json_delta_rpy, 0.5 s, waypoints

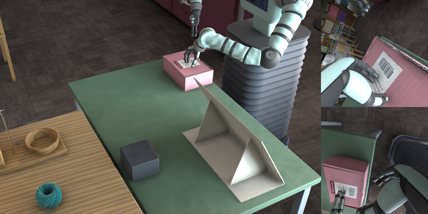R 352 -148 973, 56 81 -17, -20 -7 -98, 60, tips 13 3 104, 18 75 106, 3 76 105. L 464 26 889, 24 0 -97, 0 100 0, 35, tips 13 -15 104, 17 -62 105, 3 -63 105. Base. Camera 1375 1518 1901, -36 -72 -59, -89 45 0

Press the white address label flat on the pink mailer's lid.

{"right": {"position": {"x": 2.2, "y": 0.5, "z": -0.8}, "rotation": {"roll": -0.1, "pitch": 0.1, "yaw": 0.0}, "thumb": {"thumb_x": 0.1, "thumb_y": 0.6, "thumb_z": -0.3}, "index": {"index_x": 0.0, "index_y": 0.2, "index_z": 0.0}, "middle": {"middle_x": 0.0, "middle_y": 0.2, "middle_z": 0.0}}, "left": {"position": {"x": 34.4, "y": 1.5, "z": 1.9}, "rotation": {"roll": 0.6, "pitch": 0.2, "yaw": 0.1}, "grip": 0.44, "thumb": {"thumb_x": 0.6, "thumb_y": 0.2, "thumb_z": 0.2}, "index": {"index_x": 0.4, "index_y": -1.2, "index_z": -0.1}, "middle": {"middle_x": 0.0, "middle_y": -0.2, "middle_z": 0.0}}}
